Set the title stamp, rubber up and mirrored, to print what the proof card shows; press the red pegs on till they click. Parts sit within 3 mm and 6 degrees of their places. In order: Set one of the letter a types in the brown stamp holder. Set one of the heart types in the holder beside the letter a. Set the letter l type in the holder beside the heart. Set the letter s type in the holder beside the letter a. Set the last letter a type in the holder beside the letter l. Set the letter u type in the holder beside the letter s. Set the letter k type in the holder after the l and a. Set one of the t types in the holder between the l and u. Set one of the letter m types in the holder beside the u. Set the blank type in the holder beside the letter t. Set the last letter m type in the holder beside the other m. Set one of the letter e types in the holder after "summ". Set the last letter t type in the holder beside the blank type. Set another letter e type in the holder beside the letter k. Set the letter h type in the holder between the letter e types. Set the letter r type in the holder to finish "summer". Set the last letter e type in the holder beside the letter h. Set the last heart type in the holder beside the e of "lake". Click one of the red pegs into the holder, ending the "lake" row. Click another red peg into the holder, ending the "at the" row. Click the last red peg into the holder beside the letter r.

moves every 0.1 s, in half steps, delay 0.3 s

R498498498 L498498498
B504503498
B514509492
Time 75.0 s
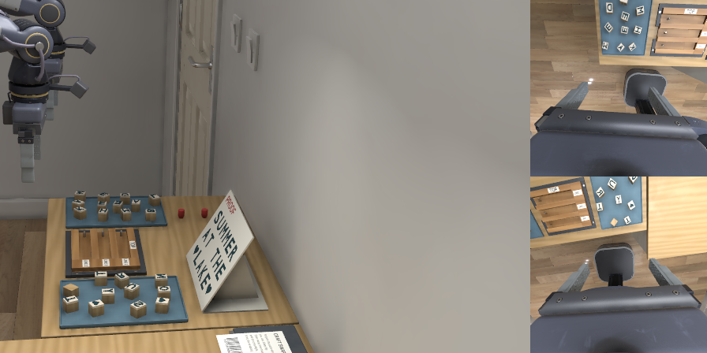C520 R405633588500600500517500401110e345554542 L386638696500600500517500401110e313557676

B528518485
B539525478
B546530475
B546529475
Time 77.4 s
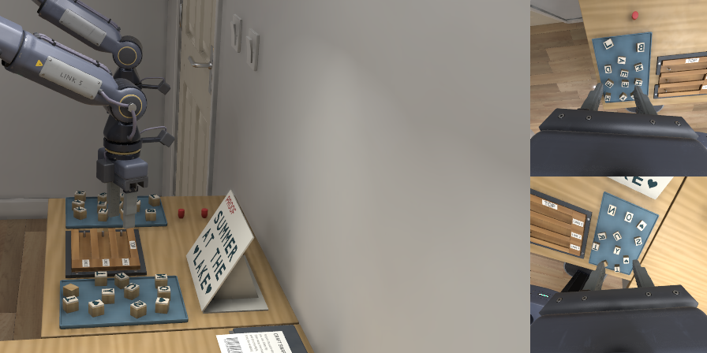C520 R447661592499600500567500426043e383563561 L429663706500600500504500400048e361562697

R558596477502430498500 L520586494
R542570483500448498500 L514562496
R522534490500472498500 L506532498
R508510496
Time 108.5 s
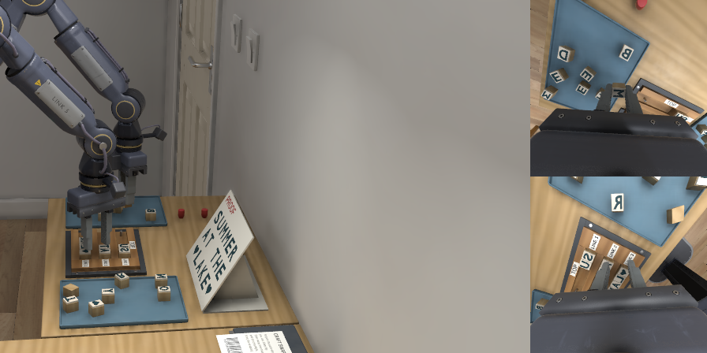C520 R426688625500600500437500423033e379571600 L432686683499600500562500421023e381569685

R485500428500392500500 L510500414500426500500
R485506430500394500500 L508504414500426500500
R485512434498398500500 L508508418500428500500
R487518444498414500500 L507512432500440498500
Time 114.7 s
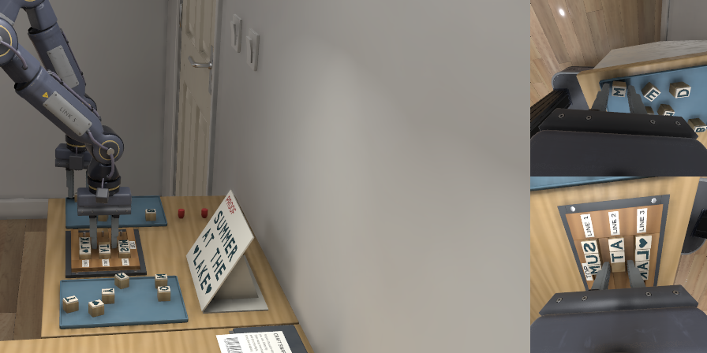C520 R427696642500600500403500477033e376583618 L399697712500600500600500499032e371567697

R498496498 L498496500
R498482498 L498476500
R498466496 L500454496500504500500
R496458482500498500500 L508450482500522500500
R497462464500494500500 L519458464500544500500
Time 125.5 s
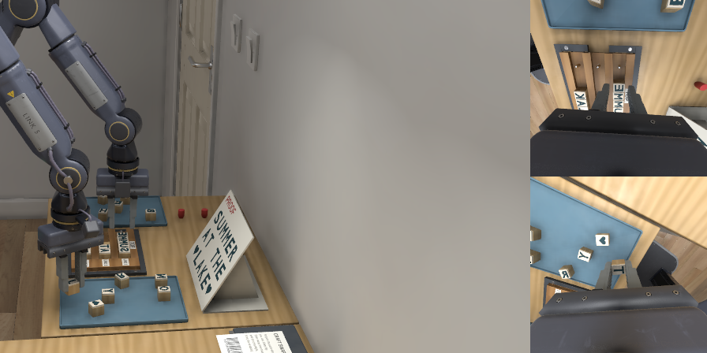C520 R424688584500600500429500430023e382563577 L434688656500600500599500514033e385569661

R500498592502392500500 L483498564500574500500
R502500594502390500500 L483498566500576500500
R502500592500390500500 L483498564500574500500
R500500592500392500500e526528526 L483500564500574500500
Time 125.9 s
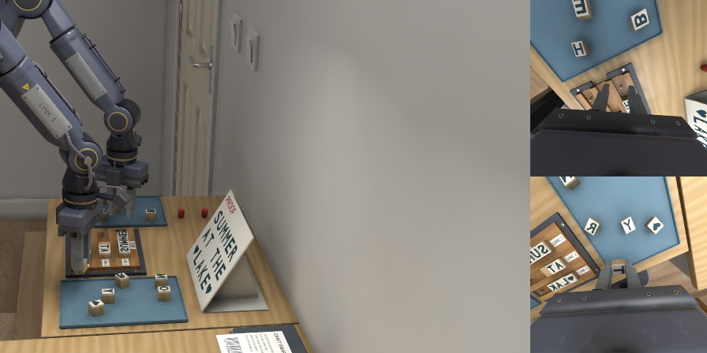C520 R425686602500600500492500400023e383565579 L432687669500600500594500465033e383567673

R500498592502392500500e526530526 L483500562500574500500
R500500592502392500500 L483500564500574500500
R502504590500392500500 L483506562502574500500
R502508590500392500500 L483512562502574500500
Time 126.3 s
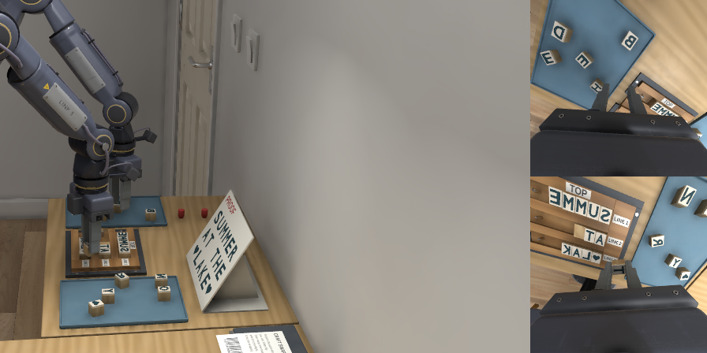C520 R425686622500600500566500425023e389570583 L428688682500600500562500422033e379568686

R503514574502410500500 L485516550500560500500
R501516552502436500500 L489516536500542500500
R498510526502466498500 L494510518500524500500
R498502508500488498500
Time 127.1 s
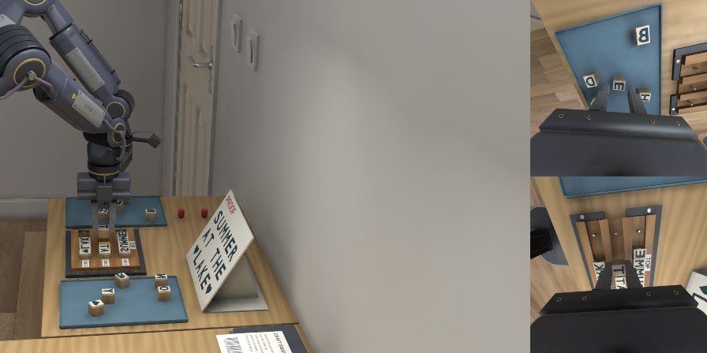C520 R426689648500600500597500523023e398583593 L424692701500600500493500400033e375572701

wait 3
R498510496 L500502498
R498522496 L500508498
R500528494 L498514498
R500524492 L498518498
R500516492 L498518498
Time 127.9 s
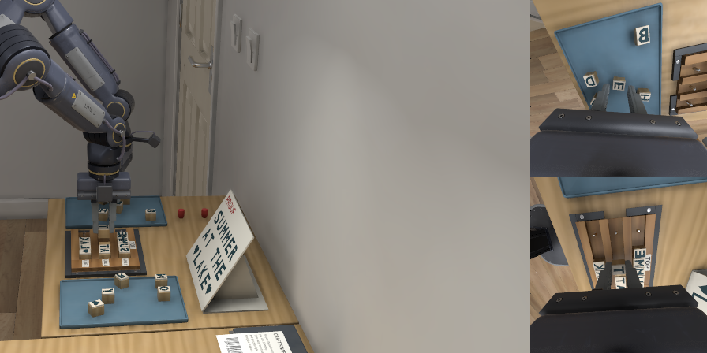C520 R426690648500600500597500523023e398583593 L424692701500600500494500400033e375572701

R500510492502500500510 L498516498500502500467
R500504492 L498508498
R500502492500500500500
hold
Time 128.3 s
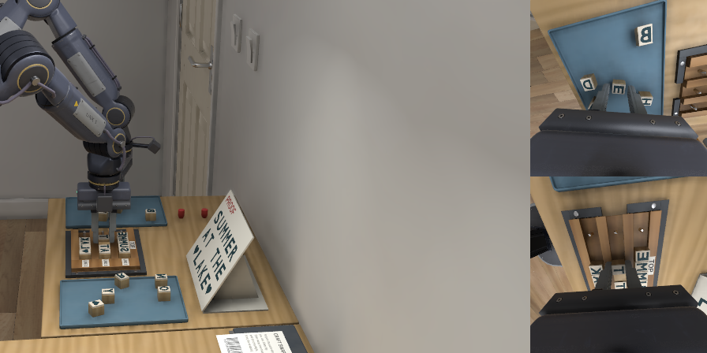C520 R426695647500600500597500523023e399585594 L424696700500600500494500400033e377574701

hold
hold
R498496500 L498494498
R498480500 L498476498
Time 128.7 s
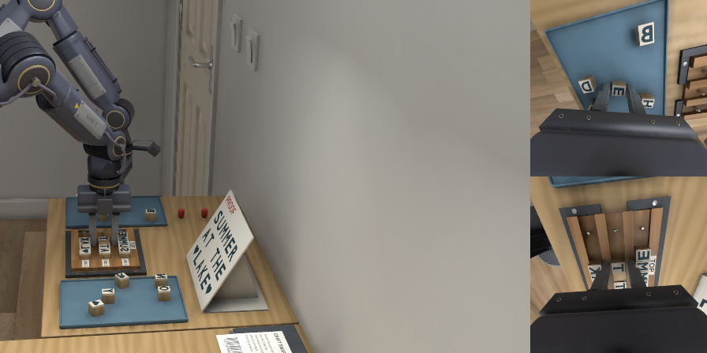C520 R426696647500600500597500523033e400586593 L424697700500600500493500400023e378574701

R500464496500502500500 L498456494502502500500
R504458480500514500500 L494450476502516498500
R513462460500528500500 L489456452500534500500
R527476435500550500500 L484472418500558500500
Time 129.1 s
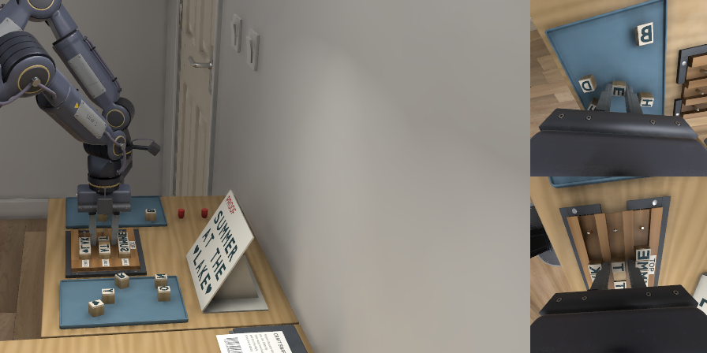C520 R426695647500600500597500523033e399585593 L424695700500600500493500400023e377574701

R536490417500568500500 L480484394500576500500
R538498405500576500500 L478492380500586500500
R540500401500578500500 L476496376500590500500
R540506403500576500500 L474502375500590502500
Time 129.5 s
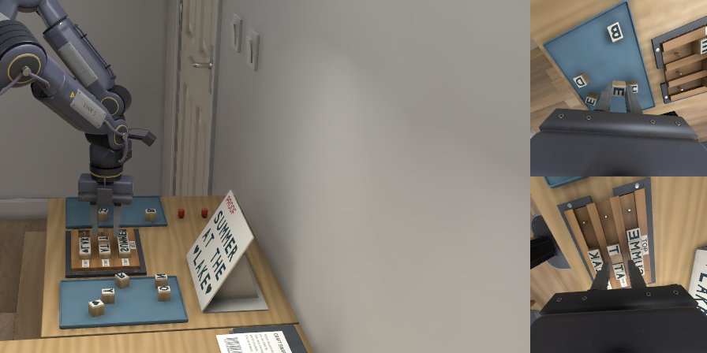C520 R430688639500600500600500503033e397580587 L422687691500600500470500405023e372568698

R540514405500574500500 L474508379500588502500e537514473
R534518421500562500500 L480514402500572500500
R523516442500546500500 L485516428498552500500
R511508472500524500500 L491510462498526500500
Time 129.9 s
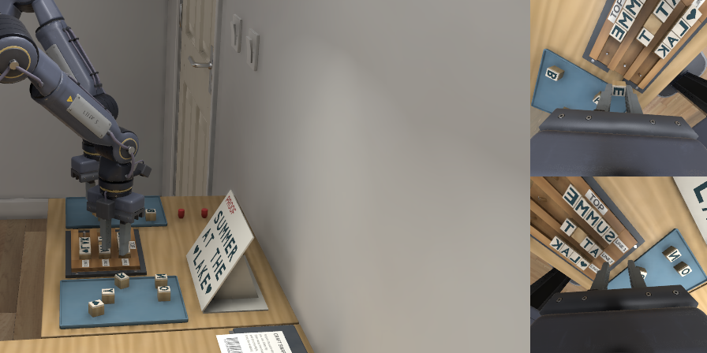C520 R438688620500600500587500451033e397576579 L418686666500600500420500440023e375567692

R500502490
hold
L498498500500500500500
hold
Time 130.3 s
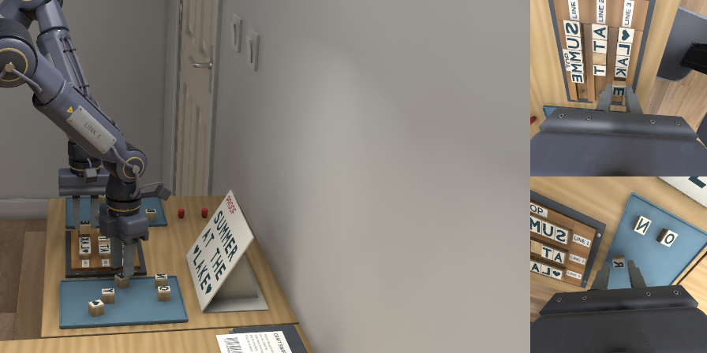C520 R443691608500600501565501424033e399577575 L415689651500600500403500476023e381570687

hold
hold
R498500502
hold
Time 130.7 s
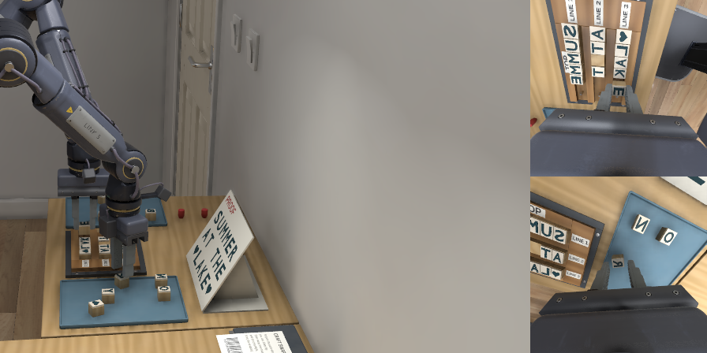C520 R443691607500600501565501424033e398577575 L415689651500600500403500477023e381570687

hold
hold
L498512500
L498522500
L498526498
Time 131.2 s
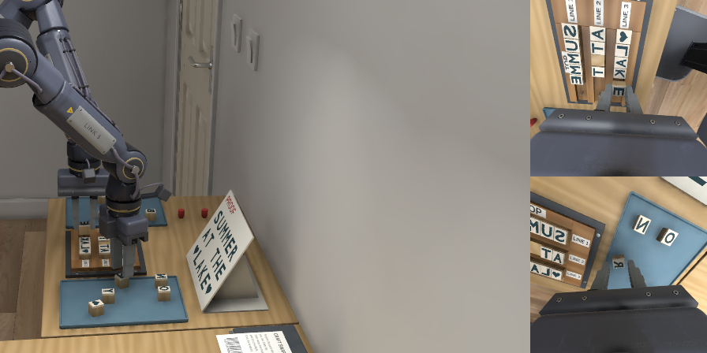C520 R443692608500600501565501424033e399577575 L415689651500600500403500477023e381570687

L500522494
L500516494
L500512492500500498510
hold
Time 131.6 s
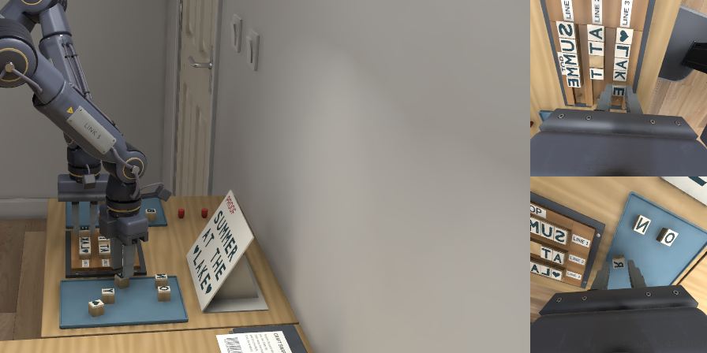C520 R443692608500600501565501424033e399577575 L415693651500600500403500477023e384572686

hold
hold
L500496500
L498482500
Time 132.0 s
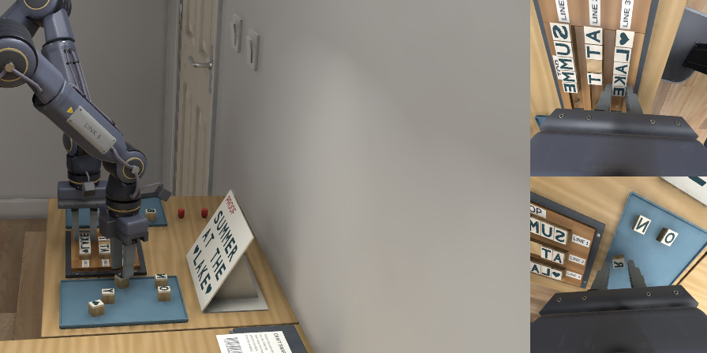C520 R443692608500600501565501424033e399577575 L415696649500600500403500476029e386573684

L498466502500498500500
L500458516500484500500
L501464534500466500500
L503478560500440500500
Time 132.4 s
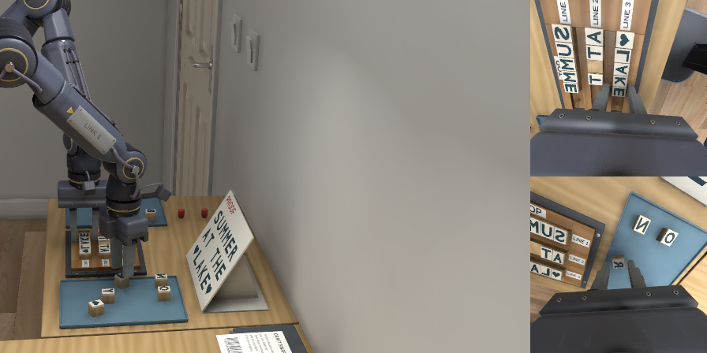C520 R443692608500600501565501424033e399577575 L415695649500600500403500477033e385573685

L504490580500418500500
L504498588500410500500
L504500592500408500500
L504506590500410500500
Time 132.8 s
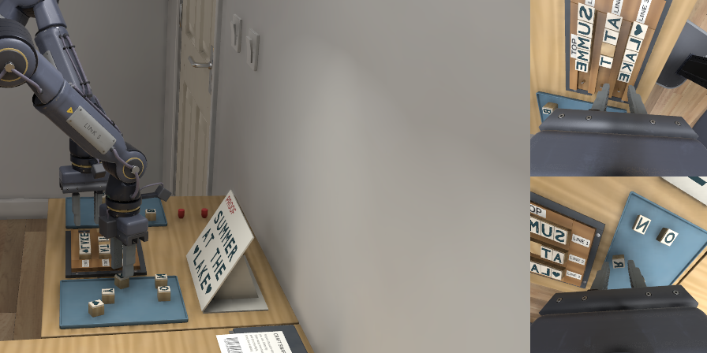C520 R443692608500600501565501424033e399577575 L416688656500600500411500454033e378568689

L506512586500412500500
L505516570500428500500
L501514548502452500500
L500510526502472500500
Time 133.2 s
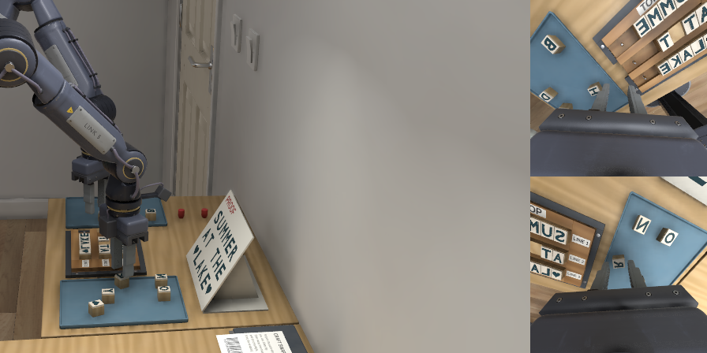C520 R443692608500600501565501424033e399577575 L417688675500600500458500409033e373567693

L500504510500488500500
L498500504500496500500
L498498500
hold
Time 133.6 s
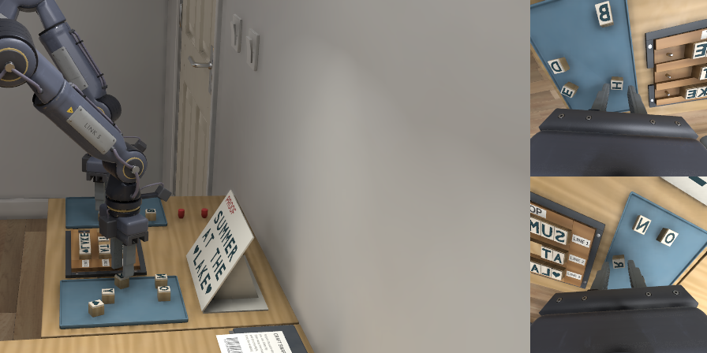C520 R443692608500600501565501424033e399577575 L418691686500600500496500400033e374568694

hold
L498506498
L498516498
L498524498
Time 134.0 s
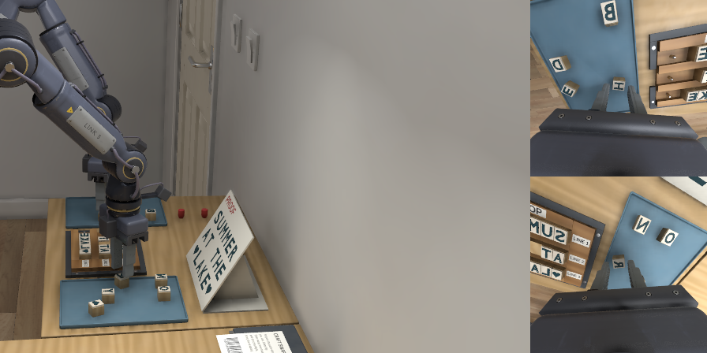C520 R443692608500600501565501424033e399577575 L418691687500600500498500400033e374568695

L500526500500500500467
L498518500
hold
L498500498
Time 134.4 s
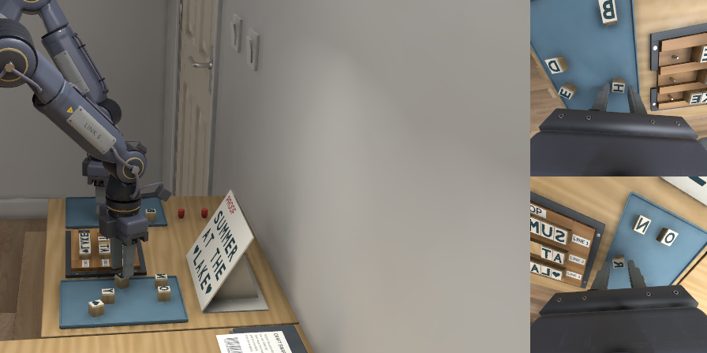C520 R443692608500600501565501424033e399577575 L418694687500600500498500400033e376569694

hold
hold
L498494500
L498476500
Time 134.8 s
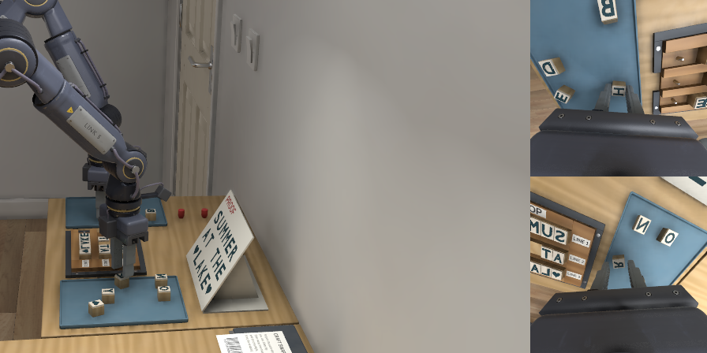C520 R443692608500600501565501424033e399577575 L418697687500600500498500400023e378571695

L498456496500502500500
L502450482500516500500
L507456466500536500500
L511472444500562500500
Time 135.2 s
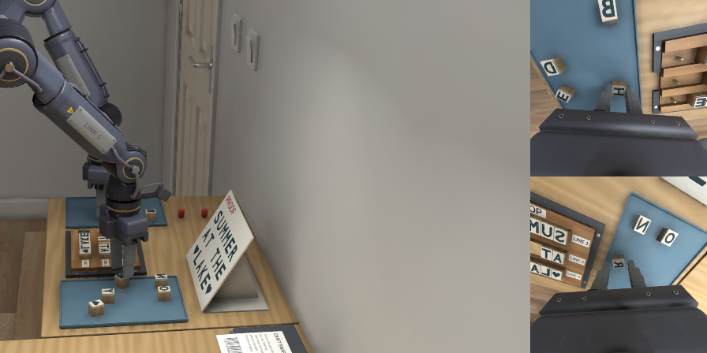C520 R443692608500600501565501424033e399577575 L418695687500600500498500400023e377570695

L513484426500580500500
L516492416500590500500
L516496414500592500500
L514504418500590500500
